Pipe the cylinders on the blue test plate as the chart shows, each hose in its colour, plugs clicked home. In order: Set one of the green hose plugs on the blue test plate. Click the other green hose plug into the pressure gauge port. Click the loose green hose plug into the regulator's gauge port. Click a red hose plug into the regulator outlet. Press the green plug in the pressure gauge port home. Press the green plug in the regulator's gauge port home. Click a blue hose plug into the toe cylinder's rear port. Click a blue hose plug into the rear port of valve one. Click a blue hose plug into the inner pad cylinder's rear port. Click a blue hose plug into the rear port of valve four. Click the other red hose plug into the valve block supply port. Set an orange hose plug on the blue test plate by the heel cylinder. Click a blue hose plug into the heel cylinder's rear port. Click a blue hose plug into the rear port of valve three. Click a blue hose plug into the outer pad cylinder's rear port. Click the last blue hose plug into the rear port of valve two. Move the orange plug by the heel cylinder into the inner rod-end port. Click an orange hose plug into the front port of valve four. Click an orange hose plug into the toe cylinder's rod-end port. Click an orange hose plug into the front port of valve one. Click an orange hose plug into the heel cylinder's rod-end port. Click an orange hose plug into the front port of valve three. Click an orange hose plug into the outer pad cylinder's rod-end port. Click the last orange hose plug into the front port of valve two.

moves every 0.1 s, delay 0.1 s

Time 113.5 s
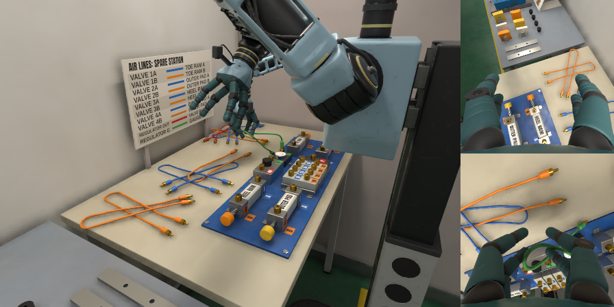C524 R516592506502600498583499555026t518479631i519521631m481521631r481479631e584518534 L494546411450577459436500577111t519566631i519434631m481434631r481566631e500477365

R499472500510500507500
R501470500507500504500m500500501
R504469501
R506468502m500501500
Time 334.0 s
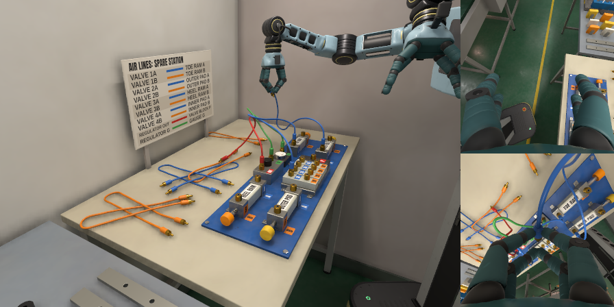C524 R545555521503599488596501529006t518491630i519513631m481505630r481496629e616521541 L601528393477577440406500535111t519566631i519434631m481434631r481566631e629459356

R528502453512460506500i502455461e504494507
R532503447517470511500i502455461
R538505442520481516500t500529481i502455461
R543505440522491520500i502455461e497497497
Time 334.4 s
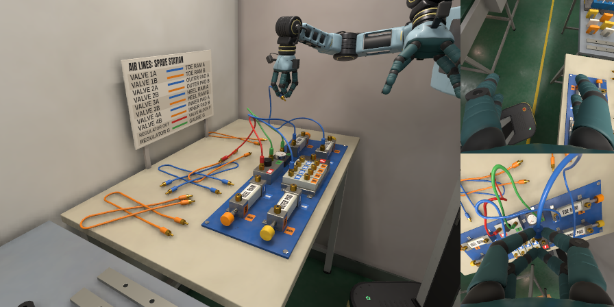C524 R553555506496600504575500566006t518491630i519513631m481505630r481496629e618519544 L601528393477577440406500535111t519566631i519434631m481434631r481566631e629459356

R546506439524497523500i502455461e488486488
R549508441524500524500i502455461e479477476
R549513443525500525500i502455461e471475460
R548521446525500525500i502455461e466477440
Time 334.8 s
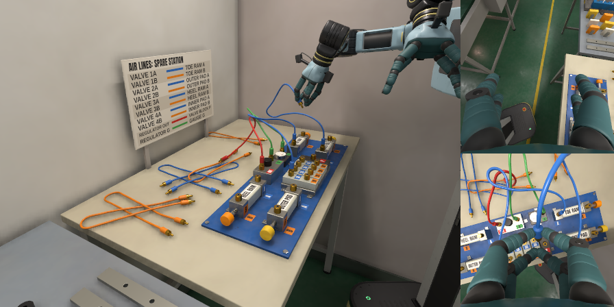C524 R567558487471591530571500570006t518491630i519513630m481505630r481496629e615516541 L601528393477577440406500535111t519566631i519434631m481434631r481566631e629459356

R544533452524500524500i502455461e466479424
R537548460522500523500i502455461e473486412
R525562473519500519500i502455461e482495412
R513572487513500514500i502455461e492504421
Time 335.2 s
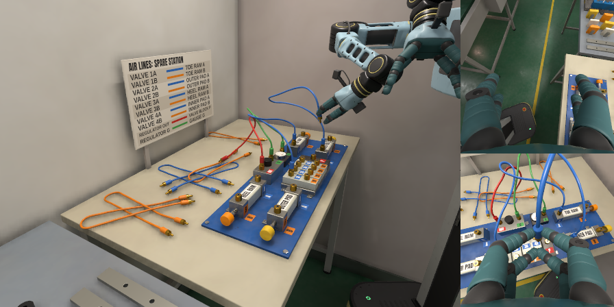C524 R581569471449568553571499570006t518491630i519513630m481505630r481496629e604509519 L601528392477577440406500535111t519566631i519434631m481434631r481566631e629460356

R497572502508500509500i502455461e498511449
R481562516i502455461e501517479
R472545523i502455461e501517503
R473526523i502455461e501512515
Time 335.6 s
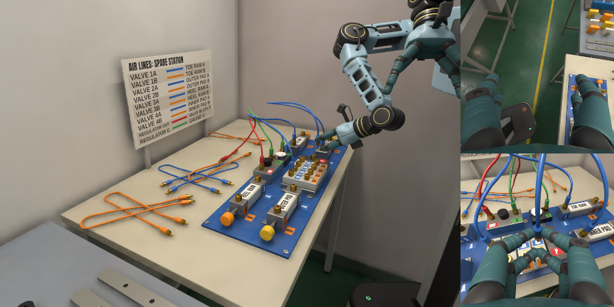C524 R578592472442556560572500570006t518491630i519513630m481505630r481496629e602512498 L601528392477577440406500535111t519566631i519434631m481434631r481566631e629459356

R480511518i502455461e500504515
R488503511i502455460
R494500506i502455460
Rt501525485i502459468m500465471r500534471
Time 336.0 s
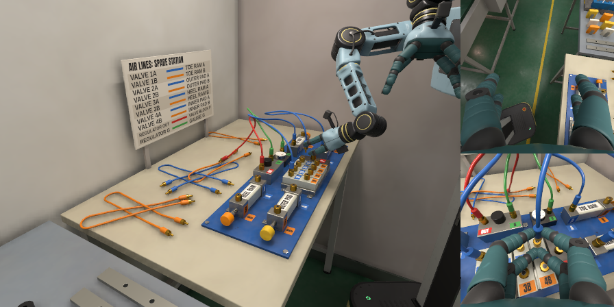C524 R572596477442557559571500570006t518491630i519513630m481505630r481496629e603515502 L601528392477577440406500535111t519566631i519434631m481434631r481566631e629459356

Rt501520490i502465477m500471480r500528480
Rt501514494i502473484m500479487r500521487
R501500500t500513494i502474485m500480488r500519488
R501500500t500514494i502474486
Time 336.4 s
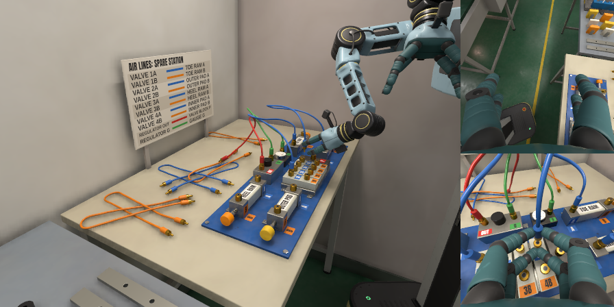C524 R571596478442557559571500570007t518490631i519513631m481505630r481495630e602514503 L601528392477577440406500535111t519566631i519434631m481434631r481566631e629459356

Ri503474486
Ri503474486
Ri503474486
Ri503474486
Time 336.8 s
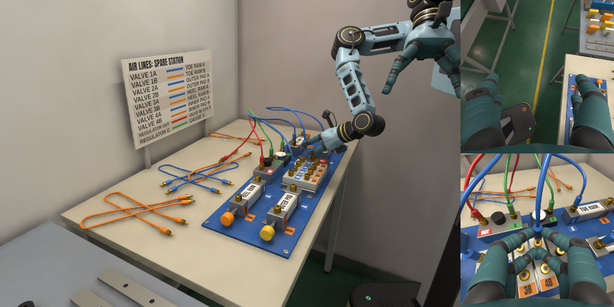C524 R571596477442557559571500570007t518489631i519513631m481505630r481495630e602515502 L601528392477577440406500535111t519566631i519434631m481434631r481566631e629459356

Ri503474486
Ri503474486
Ri503474486
Ri503474486
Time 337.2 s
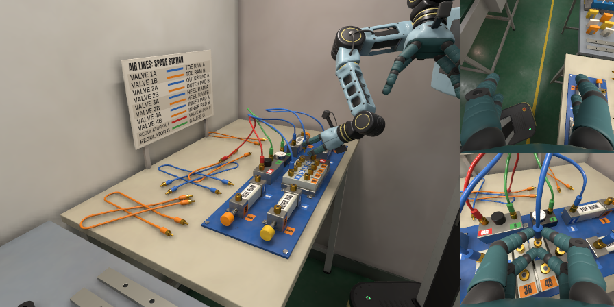C524 R571596477442557559571500570007t518489631i519513631m481505630r481495630e602515502 L601528392477577440406500535111t519566631i519434631m481434631r481566631e629459356

R501503501501500501500i503474486
R500508501502500503500i503474486
R499512501503500504500i503474486
R499513501503500505500i503474486
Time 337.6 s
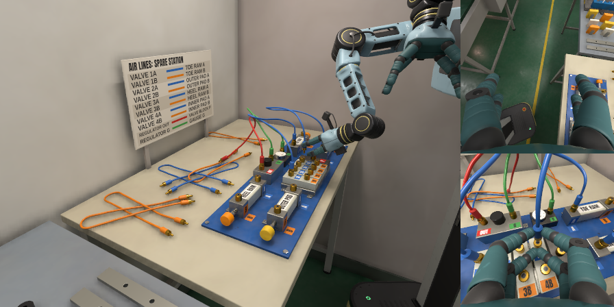C524 R571598478442555560571500570007t518489631i519513631m481505630r481495630e603516502 L601528392477577440406500535111t519566631i519434631m481434631r481566631e629459356

R500509501i503474486
Ri503474486
Ri503474486
Ri503474486
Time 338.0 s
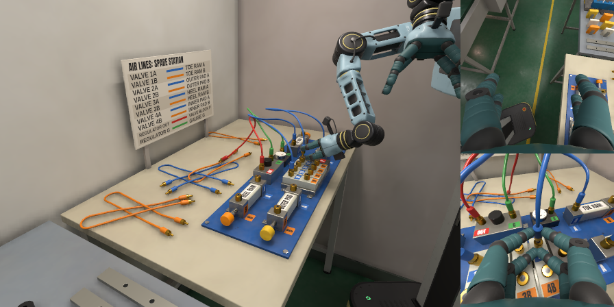C524 R570601478440552561571501570007t518489631i519513631m481505630r481495630e603519499 L601528392477577440406500535111t519566631i519434631m481434631r481566631e629459356

Ri503474486
Ri503474486
Ri503474486
Ri503474486
R501500502i503474486
R501501502i503474486
Ri503474486
Ri503474486
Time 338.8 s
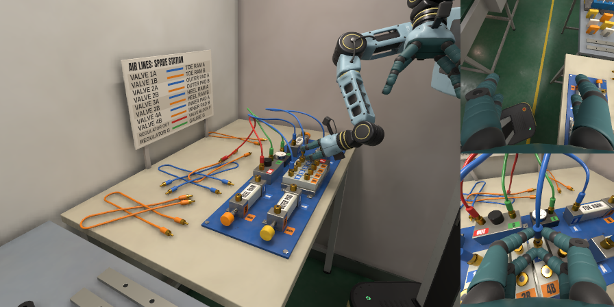C524 R570601478440552561571501570007t518489631i519513631m481505630r481495630e603519499 L601528392477577440406500535111t519566631i519434631m481434631r481566631e629459356

Ri503474486
Ri503474486
Ri503474486
Ri503474486
Ri503474486
R501499500501500501500i503474486
R501500500i503474486
R501502500i503474486
R501503501500500500500i503474486
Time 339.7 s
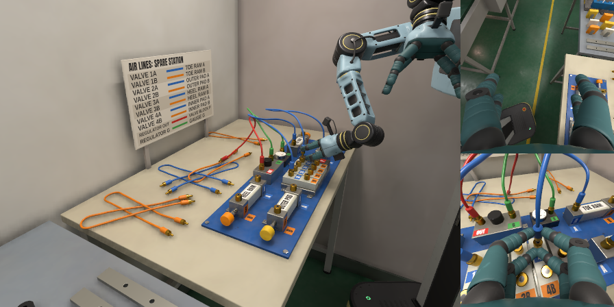C524 R570601478439551561571501570007t518489631i519513631m481505630r481495630e603519499 L601528392477577440406500535111t519566631i519434631m481434631r481566631e629459356

R501504501i503474486
R501504501i503474486
Ri503474486
R502502500t500512494i500485492r500521488
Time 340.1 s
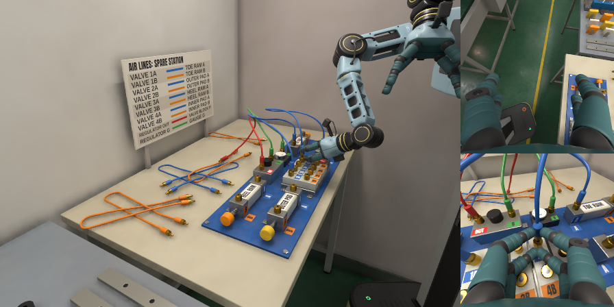C524 R570603478439551561571501570000t518494629i519505627m481505630r481495630e603520499 L601528392477577440406500535111t519566631i519434631m481434631r481566631e629459356

Ri500484491m500478487r500522487
Rt500501502i500502504m500499502r500501502
R501500501m500499501r500501501
Rt500502502
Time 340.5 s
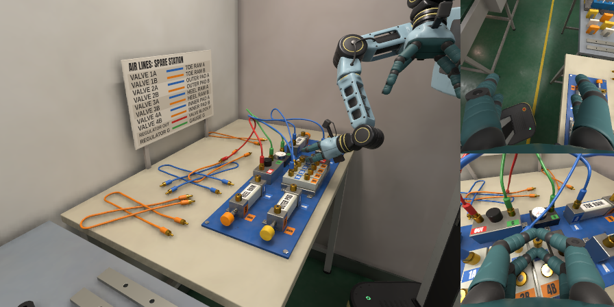C524 R570603478439551561571501570000t518494630i519506628m481506630r481495630e603521498 L601528392477577440406500535111t519566631i519434631m481434631r481566631e629459356

Rt501501500i500498500
Rt501514492i500480488m500477487r500523487
Rt500512493i500482490m500480489r500520489
Rt500500497i500495496m500494495r500506495
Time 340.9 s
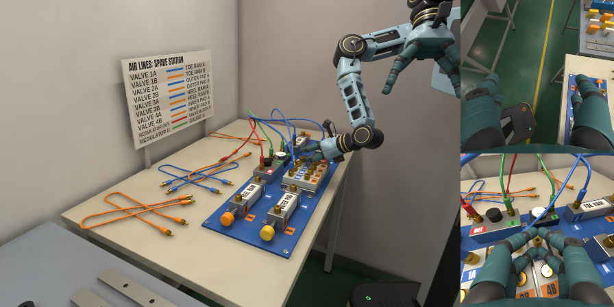C524 R570603478439551561571501570000t519495631i519507631m481506631r481494631e604521498 L601528392477577440406500535111t519566631i519434631m481434631r481566631e629459356

Rt500487500i500511500m500511499r500489499
Rt500483501i500516501m500517500r500483500
hold
Rm500510501
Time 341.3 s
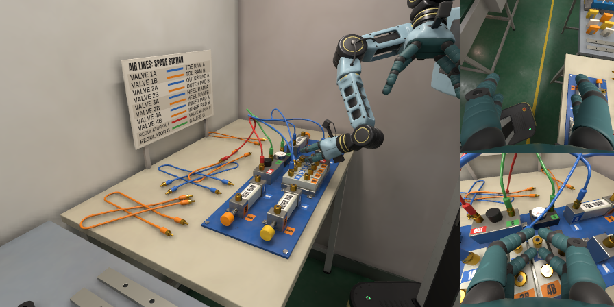C524 R570603478439551561571501570011t519486630i519512630m481512630r481488630e603521499 L601528392477577440406500535111t519566631i519434631m481434631r481566631e629459356

Rt500498500r500496500
Rm500501500
Ri500500501
Ri500499500m500499500
R503498498
R506495495
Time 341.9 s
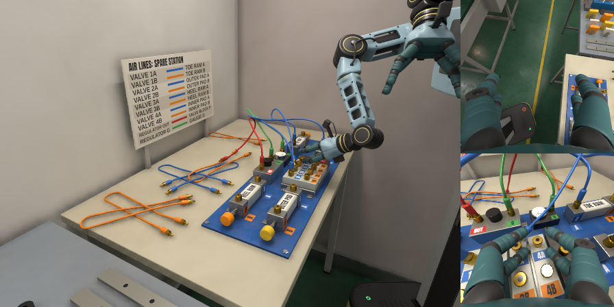C524 R570603478439551561571501570027t519478631i519521631m481522631r481478631e603521499 L601528392477577440406500535111t519566631i519434631m481434631r481566631e629459356

R509492492
R511491491
R511490490
R512491490
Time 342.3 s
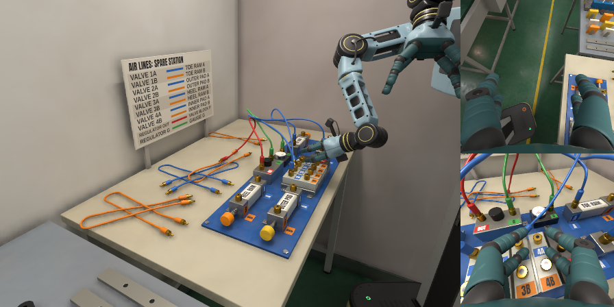C524 R573601476439551561571501570026t519478631i519521631m481521631r481478631e603520498 L601528392477577440406500535111t519566631i519434631m481434631r481566631e629459356

R510492492
hold
R503497498
hold
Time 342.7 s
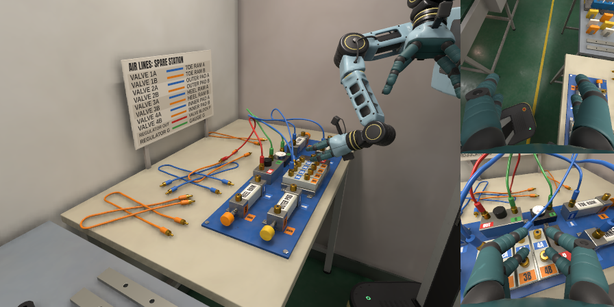C524 R576599473439551561571501570026t519478631i519521631m481521631r481478631e603520496 L601528392477577440406500535111t519566631i519434631m481434631r481566631e629459356

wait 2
R501499500 L501500501
Re500501501 L501503501e499504501
Re499502502 L501508501e499509501
R501499501e498504504 L501513501e499514500
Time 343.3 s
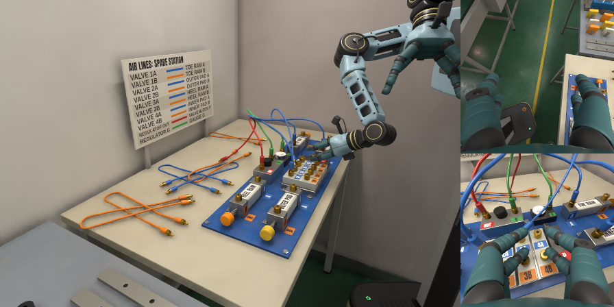C524 R576599473439551561571501570026t519478631i519521631m481521631r481478631e603519496 L601528392477577440406500535111t519566631i519434631m481434631r481566631e629460356

Re498505505 L501517500e499518500
Re498507506 L501520500e499522500
Re498508506 L502523500e500524500
Re498509506 L502524501e500526500
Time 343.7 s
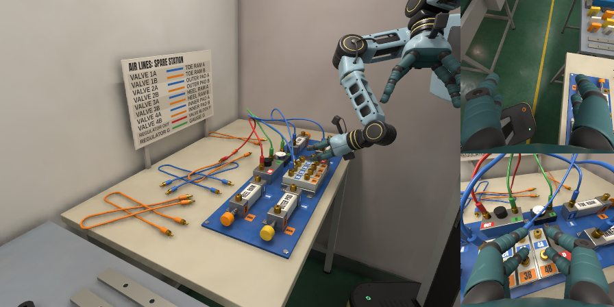C524 R576599473439551561571501570026t519478631i519521631m481521631r481478631e603521497 L601534392477577440406500535111t519566631i519434631m481434631r481566631e629465356

Re498509506 L502524501e500526500
Re499509506 L501523501e500524500
R501500501e499508505 L501520501e499521500
Re500507504 L501517501e499518500
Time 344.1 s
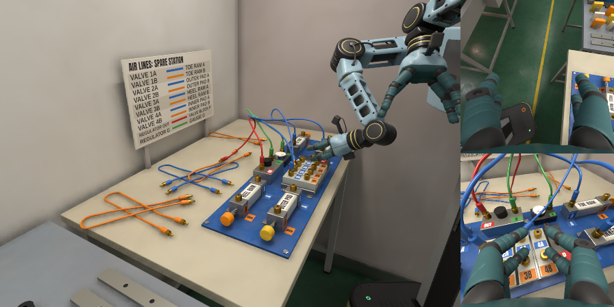C524 R576599473439551561571501570026t519478631i519521631m481521631r481478631e602524500 L601542392477577440406500535111t519566631i519434631m481434631r481566631e629473356

R501501500 L501512501e499513500
L501507500
hold
hold
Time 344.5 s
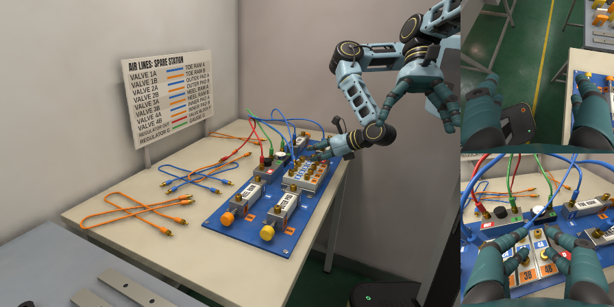C524 R576599473439551561571501570026t519478631i519521631m481521631r481478631e602526501 L601547392477577440406500535111t519566631i519434631m481434631r481566631e629478356

hold
R499498501498503498500 L502500501
R496495502496507496500
R492490503492514491500
R488487503488521486500e501485513
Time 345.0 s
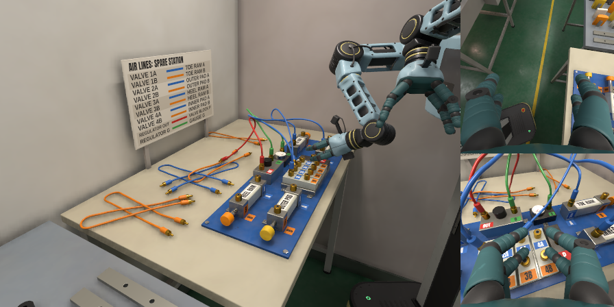C524 R575598473442553562573501568026t519478631i519521631m481521631r481478631e602525502 L601547392477577440406500535111t519566631i519434631m481434631r481566631e629478356

R484484503484527482500e501486513
R481483504480531480500
R480484505478533479500
R479487507476533479500
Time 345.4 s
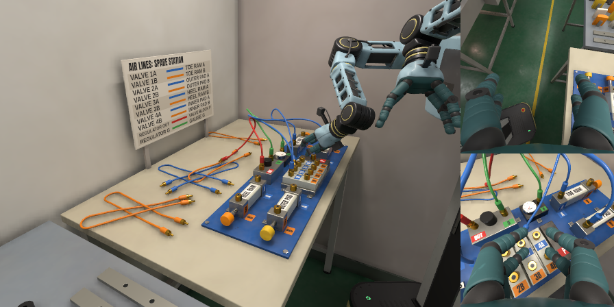C524 R571594474471571564589495546026t519478631i519521631m481521631r481478631e602522506 L601547392477577440406500535111t519566631i519434631m481434631r481566631e629478356

R478490508474532480500
R478493509473532481500
R479496511472531483500
R479499512472530484500
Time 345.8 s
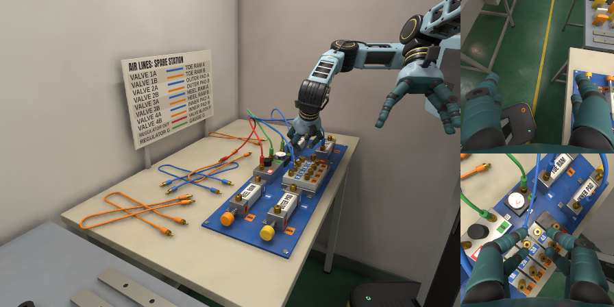C524 R564591476512589544597480513026t519478631i519521631m481521631r481478631e603524511 L601547392477577440406500535111t519566631i519434631m481434631r481566631e629478356

R480502513471529486500
R480504513470527487500
R482506514471525490500r500501500
R484508513474522492500
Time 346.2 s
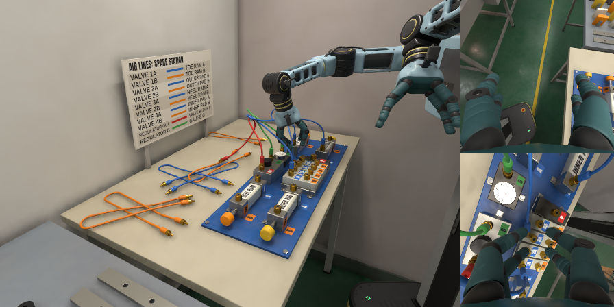C524 R558591479538593505592463490026t519478631i519521631m481521631r481478631e603530514 L601547392477577440406500535111t519566631i519434631m481434631r481566631e629478356

R488508511480516495500
R492506507486511498500
R496503504492506499500
R499501502
